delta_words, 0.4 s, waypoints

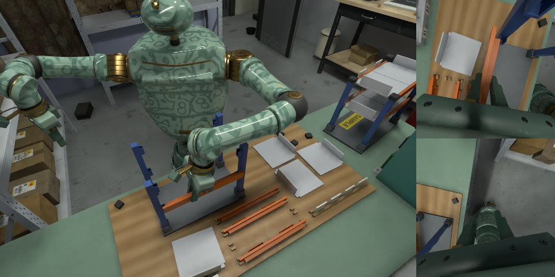R -529 519 524, 0 100 0, -81 0 59, 36. L -77 610 358, -25 96 -12, -44 0 90, 18. Base. Camera 813, -3 71 70, 100 5 0

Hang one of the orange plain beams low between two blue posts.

R right 0 L left 2 up 2 away 4 tipright 1 close 18 B500500500
